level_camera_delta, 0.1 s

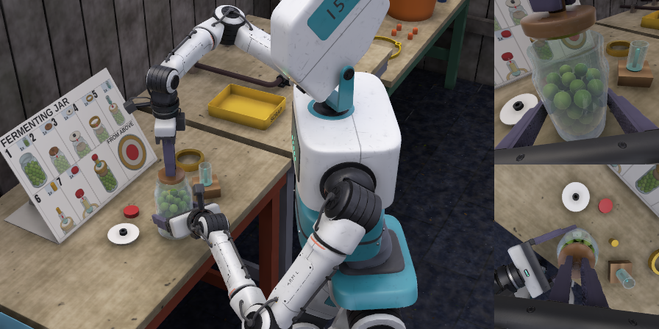R -210 1126 1543, 0 100 0, -3 0 100, 15. L -211 1273 1546, -45 46 77, 86 0 50, 97. Base. Camera 2129, -1 59 81, 100 1 0

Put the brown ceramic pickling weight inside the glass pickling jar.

R500508503500500500493 L500500500500500500491 B500500500
